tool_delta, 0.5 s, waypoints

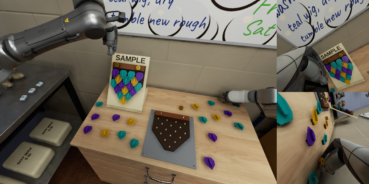R 537 620 563, 14 81 57, -97 0 23, 11, tips 15 32 135, 16 71 136, 7 47 80, -11 44 71. L -105 273 528, 0 100 0, -9 0 -100, 5, tips 17 -35 122, 19 -66 124, 7 -47 80, -11 -44 71. Base. Camera 635, 0 69 72, 100 0 0

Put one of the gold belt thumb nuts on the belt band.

R495500493500500500489t501511497i502490497m500500495r500500495 L500500500500500500499t500500500i500500500m500500500r500500500 B500500500
